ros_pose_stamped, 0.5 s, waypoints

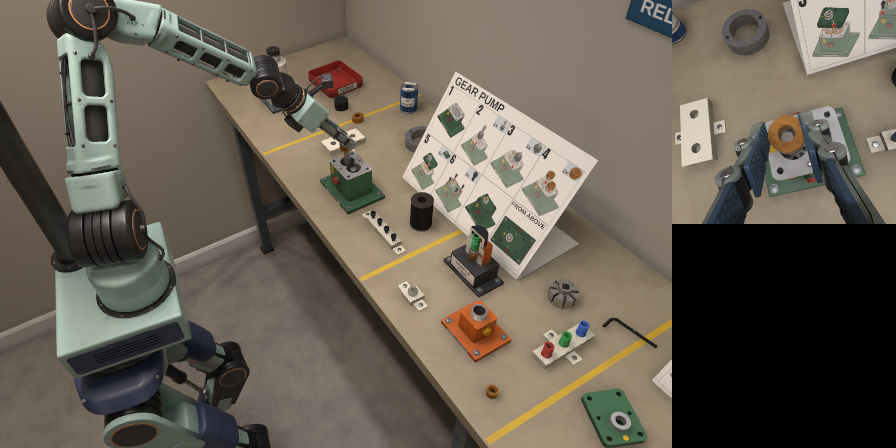R 561 252 1023, 61 8 -79, 13 -99 0, 32. Base. Camera 200 -762 1805, 21 67 -71, 93 -36 -6
pose: {position: {x: 0.5611, y: 0.2521, z: 1.0233}, orientation: {x: -0.944, y: -0.062, z: -0.324, w: 0.022}}
gripper: {position: 0.0320}
base: {forward: 0.0000, left: 0.0000, turn_left: 0.000}

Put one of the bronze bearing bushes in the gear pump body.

pose: {position: {x: 0.5610, y: 0.2541, z: 0.9926}, orientation: {x: -0.944, y: -0.065, z: -0.323, w: 0.026}}
gripper: {position: 0.0165}
